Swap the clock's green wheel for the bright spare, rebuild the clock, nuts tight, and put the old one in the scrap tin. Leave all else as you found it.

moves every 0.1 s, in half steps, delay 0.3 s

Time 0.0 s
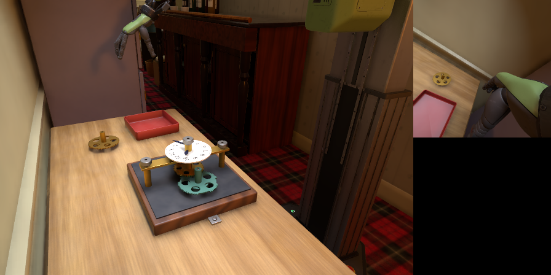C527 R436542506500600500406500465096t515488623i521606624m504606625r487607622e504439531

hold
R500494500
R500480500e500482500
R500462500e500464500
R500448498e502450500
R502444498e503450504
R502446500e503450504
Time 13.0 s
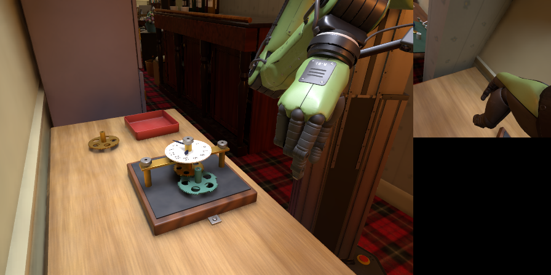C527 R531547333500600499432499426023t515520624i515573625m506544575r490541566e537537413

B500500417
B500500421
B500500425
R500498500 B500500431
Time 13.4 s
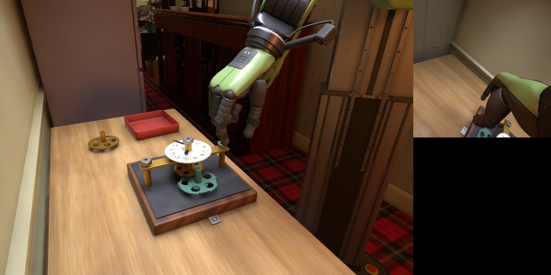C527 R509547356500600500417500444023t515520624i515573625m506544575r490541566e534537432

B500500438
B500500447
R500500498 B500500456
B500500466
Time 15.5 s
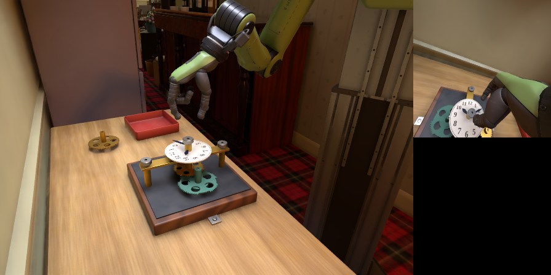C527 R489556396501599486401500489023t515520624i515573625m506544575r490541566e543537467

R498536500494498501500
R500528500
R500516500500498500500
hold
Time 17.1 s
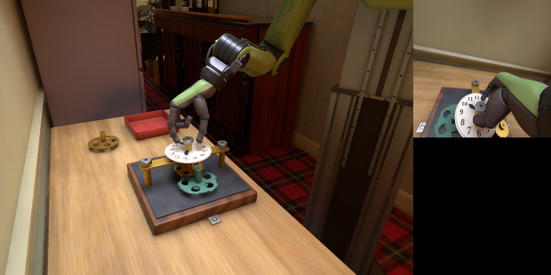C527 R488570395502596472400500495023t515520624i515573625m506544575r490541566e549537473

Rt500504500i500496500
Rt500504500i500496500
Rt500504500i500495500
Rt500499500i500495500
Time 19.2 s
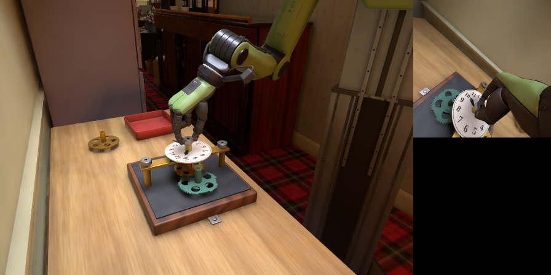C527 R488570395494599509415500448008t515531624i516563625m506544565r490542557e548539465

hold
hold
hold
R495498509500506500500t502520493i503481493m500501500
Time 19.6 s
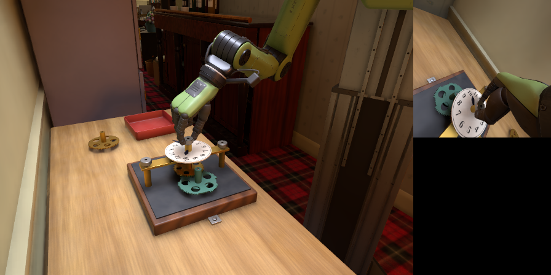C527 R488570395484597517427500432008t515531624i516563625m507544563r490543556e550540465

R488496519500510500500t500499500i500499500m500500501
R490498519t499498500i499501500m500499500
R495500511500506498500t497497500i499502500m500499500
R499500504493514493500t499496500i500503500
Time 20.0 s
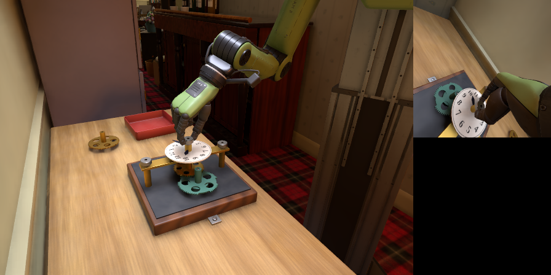C527 R488570395484597517427500432008t516530624i516563625m507544563r490543556e550540465

R502498496487526490500t500492500i500508500m500500503r500499502
R505498493483530488500t500485500i500516500m500500506r500499505
R505498493481532490500t499482500i499518500m500500506r500499506
R506500497481530490500m500500506r500499506
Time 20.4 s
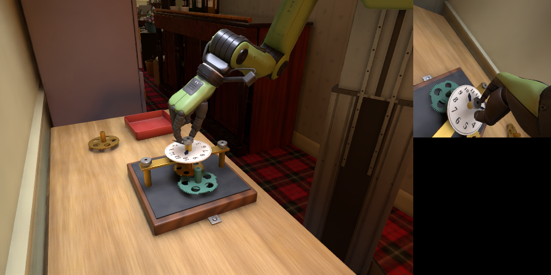C527 R487569397487598516422500437012t515527624i516565626m507543563r490543556e548539467

R506500499483528492500t500493500m500500505r500499505
R508500499489518495500m500500504r500499504
R508498501m500500503
R508500503500500500500
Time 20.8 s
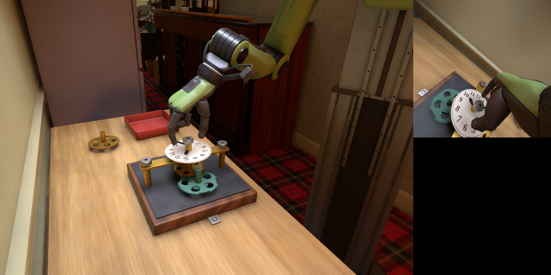C527 R488569396497600505410500456038t515510624i515583626m507543569r490541562e548539466

R506500503
R506500503500498500500
R506500503
R506500503500498500500
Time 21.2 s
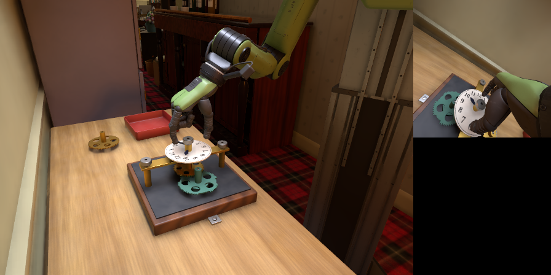C527 R490569396500600500407500463041t515508624i515585626m507543574r490540566e549539467

R508500503
R513500506500498500500
R519500506500496500500
R521500497500492500500
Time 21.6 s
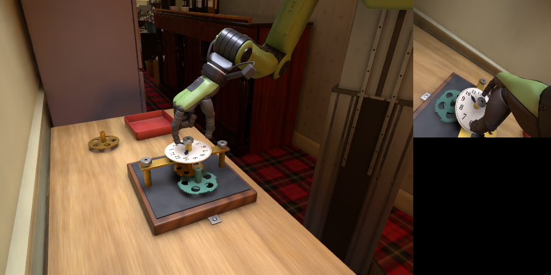C527 R491569396500600500407500462041t515508624i515585626m507543574r490540566e550539468

R520500486500490500500
R524500487500490500500
R527498495500492500500i501494500
R525500507500494500500
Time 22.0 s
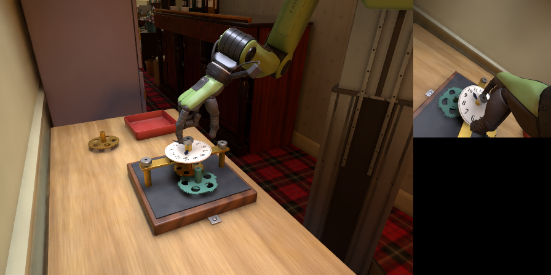C527 R494569397500600500409500459043t515508624i515589625m507543574r490540566e552539470

R520500517500498500500i500495500
R511500526500504500500i499495500
R502500529500508500500
R490502529500510500500
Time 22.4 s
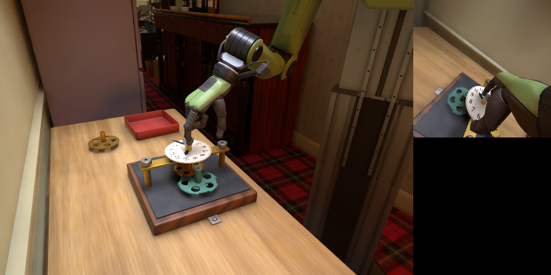C527 R498569396500600500411500454042t515508624i516587625m507543574r490540566e555540470

R481502526500512500500i497503500
R476500517500514500500i497504500
R473500503500512498500i498507500
R475500491i499507500
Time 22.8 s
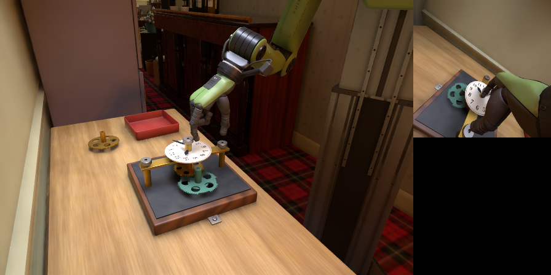C527 R500569400500600500410500457038t515508624i516580625m507543574r490540566e556538475

R480500481
R489500476500496500500i501505500
R496498471500492500500
R506498470500488500500i503501500
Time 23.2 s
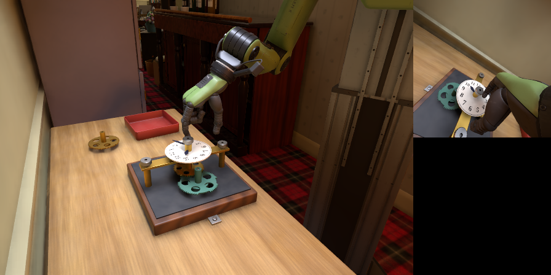C527 R495569402500600500407500464040t515508625i513583625m507543574r490540566e552537475

R515498474500488500500i503498500
R524500485500488500500i503496500
R527500495500490500500i502495500
R523500507500494500500i501495500
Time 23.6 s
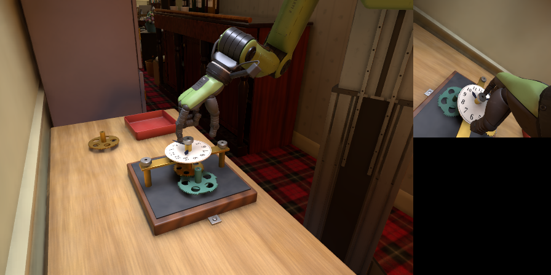C527 R494569397500600500408500460044t515508625i513591625m507543574r490540566e552539470

R520500517i500496500
R511500524500504500500i499497500
R503502527500508500500i498498500
R492502527500510500500
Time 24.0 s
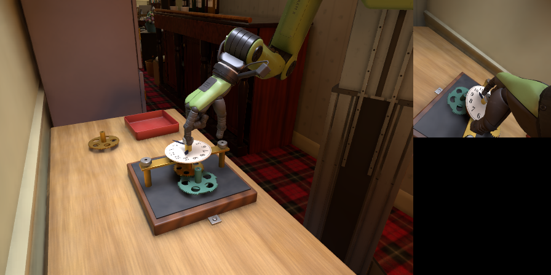C527 R498569396500600500411500454042t515508624i517587625m507543574r490540566e555540470

R482502530500514500500
R473500519500514500500i497504500
R471502506500512500500i497506500
R473500489i498506500
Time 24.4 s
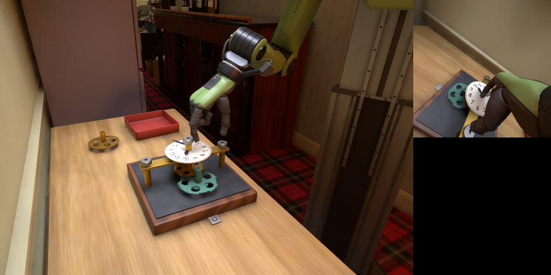C527 R500569400500600500410500457039t515508625i517580625m507543574r490540566e556538475

R480498479i499506500
R489498474500496500500i500504500
R497498473500492500500
R508500473500488500500i502501501
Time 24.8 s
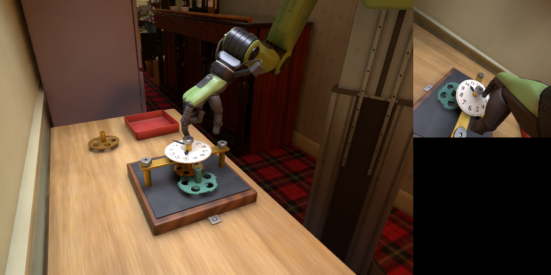C527 R495569402500600500407500464040t515508625i513584625m507543574r490540566e552537476

R517500476500488500500i503498501
R522500487500488500500i503496501
R525498497500490500500i502495500
R523500509i501496500
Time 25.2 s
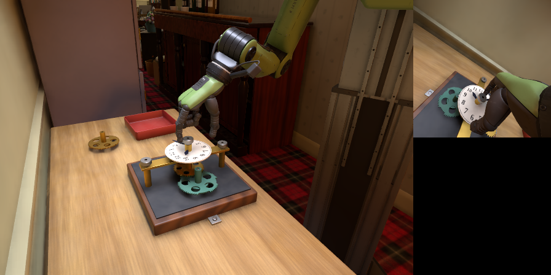C527 R494569397500600500409500460044t515508625i513590625m507543574r490540566e552539470

R520502517i500495500
R511500524500504500500
R507500527500506500500
R507500525i498497499
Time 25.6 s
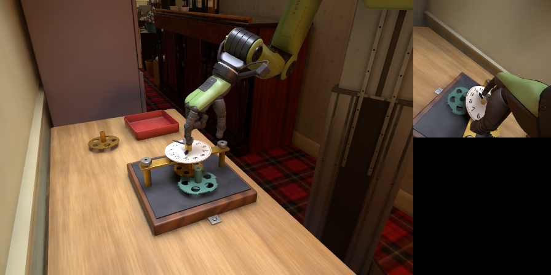C527 R498569396500600500411500454042t515508624i516587626m507543574r490540566e555540470

R507502523i497499499
R495500522500508500500i497501499
R481500520500512500500i499502500
R470500510500514500500i499502500
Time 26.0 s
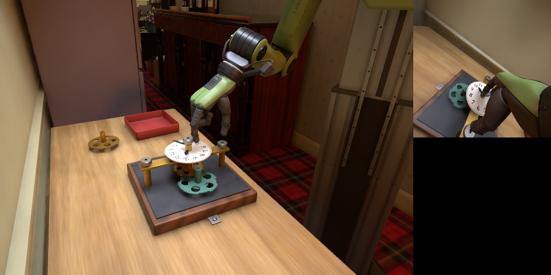C527 R501569400500600500411500455040t515508624i517583626m507543574r490540566e557539475

R464500499500514500500
R463498487
R469498478
R482500469500496500500
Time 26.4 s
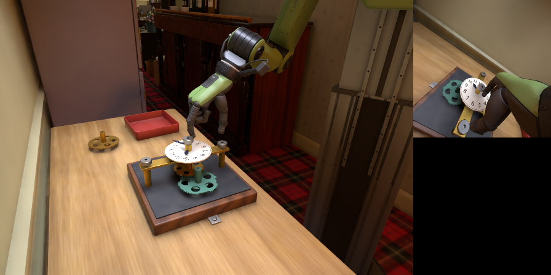C527 R498569403500600500408500461041t515508625i515585625m507543574r490540566e554537478

R492500467500492500500
R499498478
hold
R500500500
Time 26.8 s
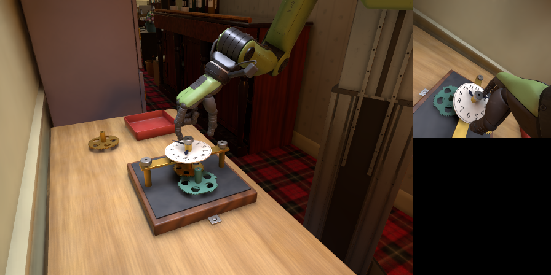C527 R492569399500600500407500464041t515508625i515585625m507543574r490540566e550538472

hold
R502500500
R508500503500498500500
R514500504
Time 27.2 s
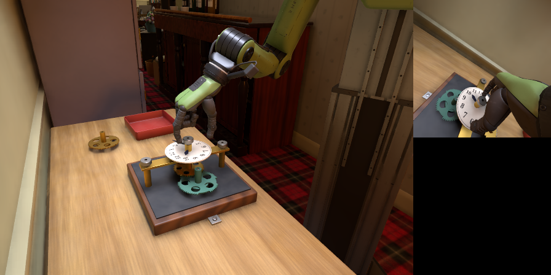C527 R492569396500600500408500462041t515508625i515585625m507543574r490540566e550539469

R518500498500494500500
R520500488500490500500
R524500489500488500500
R527500493500490500500i501494501
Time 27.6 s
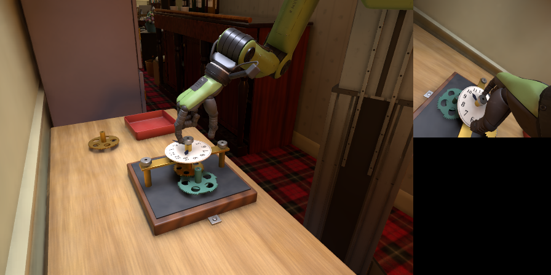C527 R493569397500600500408500461042t515508625i515587625m507543574r490540566e551539470

R525500507i501493501
R520500517i500494501
R511500524500504500500
R502500529500508498500i499495500
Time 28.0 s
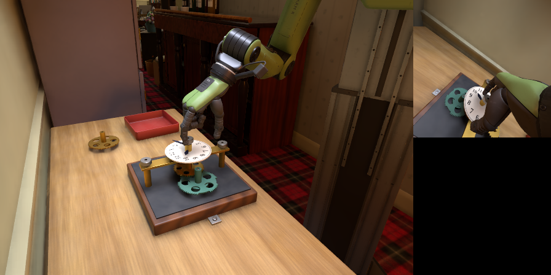C527 R497569395500600500411500454043t515508625i515588625m507543574r490540566e555540469

R492502531502510498500
R482502530502514500500
R475500521500514500500i497504499
R473500507500512500500i497506499
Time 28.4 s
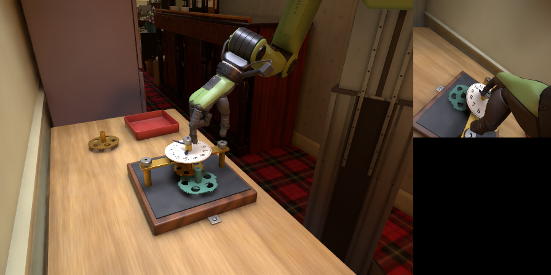C527 R500569398500600499411500455040t515508624i519582626m507543574r490540566e556539473

R475500491i498507500
R480500481
R489500476500496500500i501505500
R495498473500492500500
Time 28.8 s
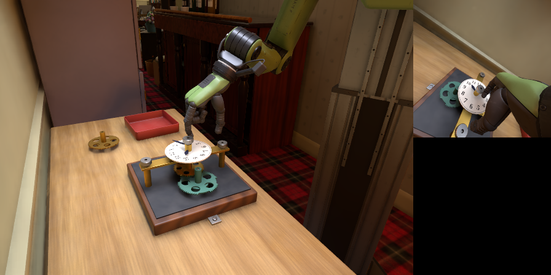C527 R496569403500600500407500463039t515508625i514581625m507543574r490540566e553537476

R506498472500490500500i503501500
R515498474500488500500
R524500483500488500500i502496501
R525500495500490500500i502495501
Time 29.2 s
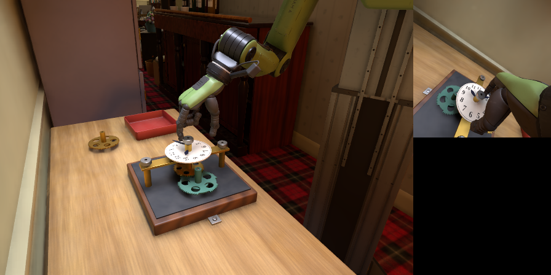C527 R493569399500600500408500462043t515508625i513589625m507543574r490540566e551539471

R523500507i501496500
R520500517i500495500
R513500522500502500500
R505500527500506500500i498497500
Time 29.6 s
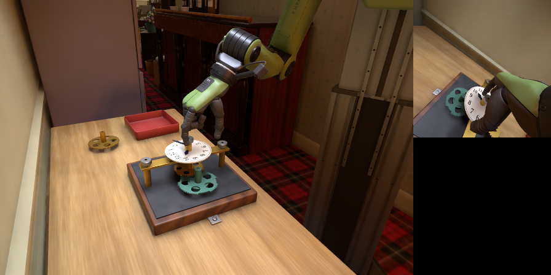C527 R497569395500600500411500455043t515508624i516588626m507543574r490540566e554540469

R494502531500510500500i498497500
R484502532500514500500i495499500
R473500521500514500500
R471500506500512500500i497506499
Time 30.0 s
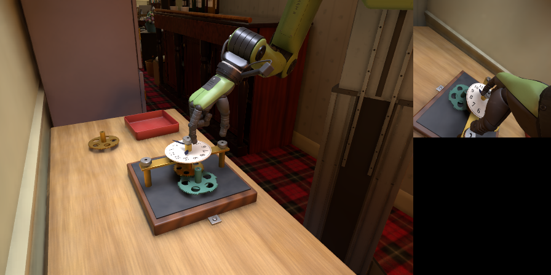C527 R500569398500600500411500455041t515508624i519584626m507543574r490540566e556539473

R473500492i498507499
R478500483i499507499
R487500476500498500500
R494498471500494500500i501505500
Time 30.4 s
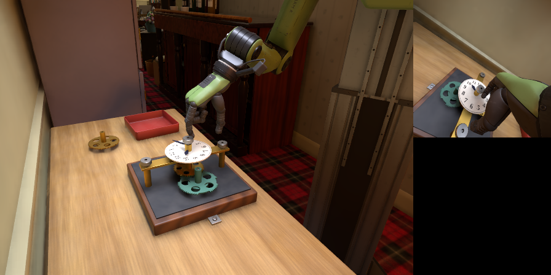C527 R497569403500600500407500462039t515508625i515581626m507543574r490540566e553537476

R504498470500490500500
R513500473500488500500
R522500485500488500500i502498501
R525498495500490500500i502496501
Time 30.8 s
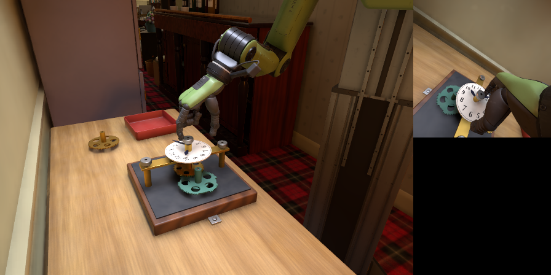C527 R493569399500600500408500462043t515508625i512589624m507543574r490540566e551539471

R524500505i501495501
R520502515
R513500522500502500500i500494500
R507500527500506500500i499495500
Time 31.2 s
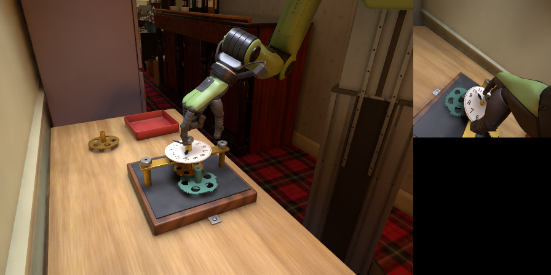C527 R497569395500600500411500455044t515508624i515590625m507543574r490540566e554540469

R496500532500510500500i498494500
R484502534500514500500
R474502527500514500500
R470502512500512500500i496505499
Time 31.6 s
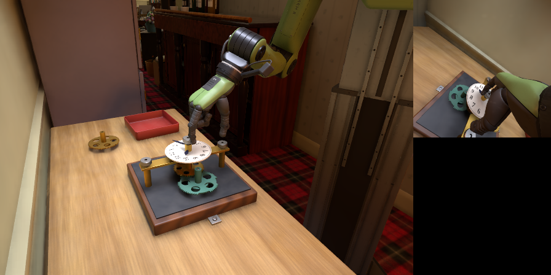C527 R500569398500600500411500455042t515508624i519587626m507543574r490540566e556539473

R470500494502508500500i497506499
R476500481i497508499
R487500476500498500500i500504500
R493498473500494500500i501505500
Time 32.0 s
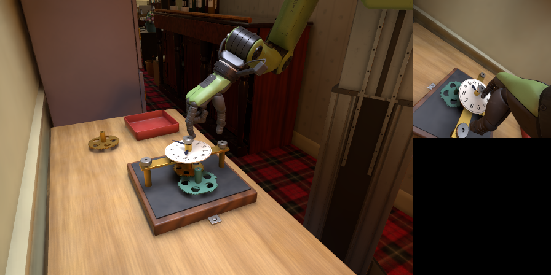C527 R497569403500600500408500462038t515508625i516578626m507543574r490540566e553537477

R504498472500490500500i502502501
R513498473500488500500i503500501
R523500481500488500500i503497501
R525500491498490500500i502495501
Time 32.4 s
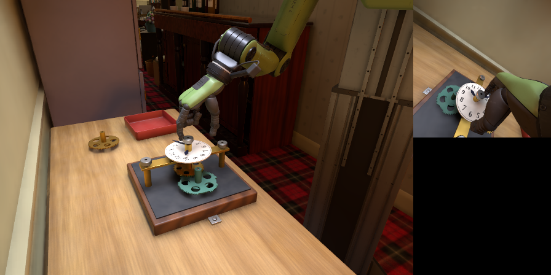C527 R493569399500600500408500462042t515508625i512588625m507543574r490540566e551539472

R524500505i501495500
R520500515500498500500i501496500
R513500522500502500500i500496500
R507500527500506500500i499495500
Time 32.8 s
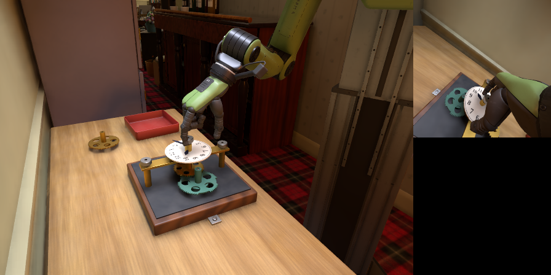C527 R497569395500600500411500455043t515508624i515588626m507543574r490540566e554540469

R496500530500510500500
R486502532502512500500i497495499
R476502529502514500500i496500499
R470502514500514500500i497505500
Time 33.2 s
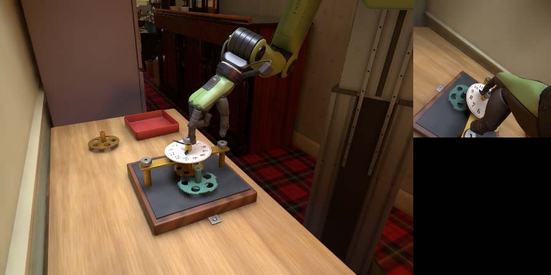C527 R500569398500600499411500455042t515508624i520587626m507543574r490540566e556539473

R470502496i496507500
R476500483i496507500
R485498476502498500500i497505500
R493498473500494500500i499504500
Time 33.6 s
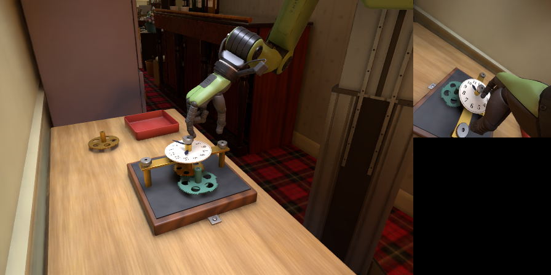C527 R497569403500600500408500462038t515508625i516579625m507543574r490540566e553537477

R505500474500492500500i501501500
R511500477500490500500
R504500482i502497500
R496500487i502496500
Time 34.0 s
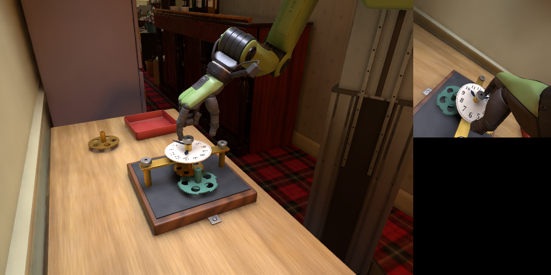C527 R493569399500600500408500462043t515508625i512588625m507543574r490540566e551539471

R486498500500504500500i502497500
R482500512500510500500
R488500513
hold
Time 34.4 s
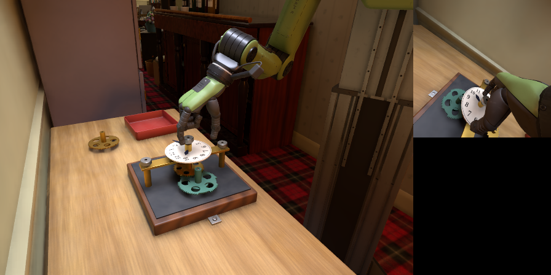C527 R494569395500600500410500457042t515508624i514587625m507543574r490540566e552540468

hold
hold
R508500503
R513500506500496500500
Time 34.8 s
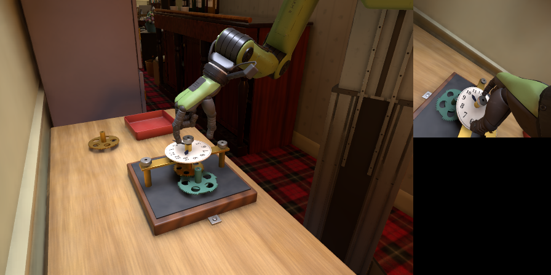C527 R492569396500600500408500461042t515508624i515586625m507543574r490540566e550539469

R518500498500492500500
R520500488500490500500
R524500487500490500500i500496501
R525500495500492500500
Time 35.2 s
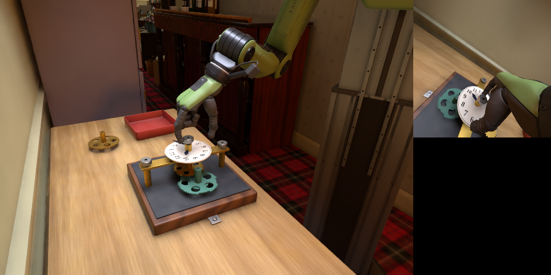C527 R493569397500600500408500461042t515508624i515587625m507543574r490540566e551539470

R523500507i500495501
R520500517
R511500524500504500500i499497500
R505502527500506500500
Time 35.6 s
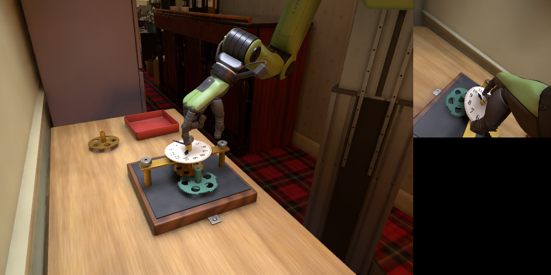C527 R497569395500600500411500454042t515508624i515587626m507543574r490540566e555540469

R505500523i498502499
R508500515i498504499
R498500516500506500500i499504500
R484500518500512500500i500502500
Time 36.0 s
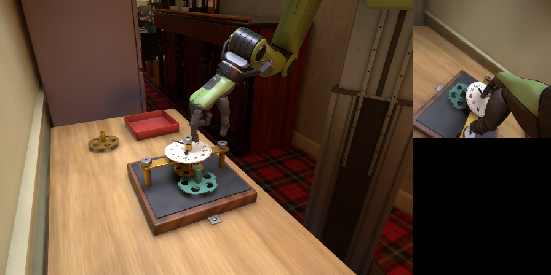C527 R500569399500600500411500455039t515508625i516580626m507543574r490540566e556539474

R470500512502514500500i501501500
R464500501502512500500
R463500487500508500500
R469500476
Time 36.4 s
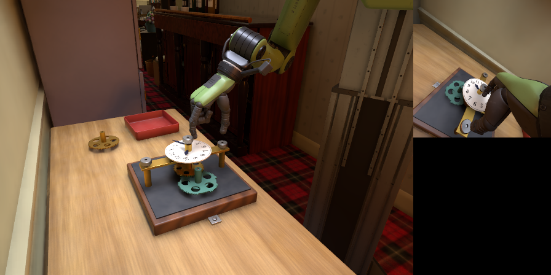C527 R500569403500600500409500459041t515508625i514585625m507543574r490540566e555537478

R482500467500498500500
R492498467500492500500
R499498480
R499500492
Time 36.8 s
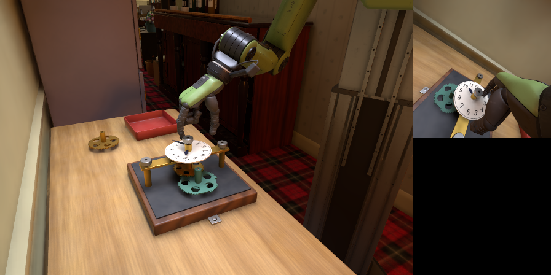C527 R493569401500600500406500465041t515508625i515585625m507543574r490540566e550538474

R500500500
hold
hold
hold
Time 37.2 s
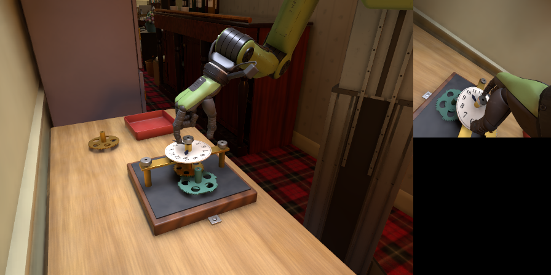C527 R492569396500600500408500462041t515508625i515585625m507543574r490540566e550539469

R492500497t500508500i500491500
R485498494500502500500t500503500i500496500
R481498492500504500500t500515499i501484499m500500498r500500499
R483498492t500503500i500495500m500501500r500500501
R489500495t500503500i500496500
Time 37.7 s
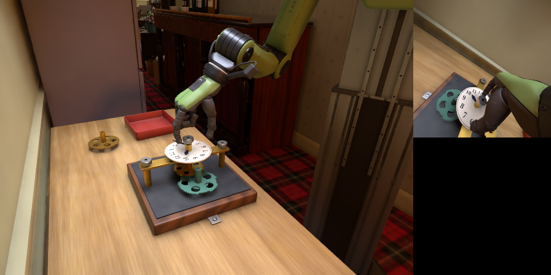C527 R491569396500600500408500462039t515509625i515584625m507543574r490540566e550539468

Rt500501500i500498500r500500501
Rt501517497i502483496m500500498r500500498
Rt500502500i500501500m500500501r500500499
Ri499505501m500500501r500500501
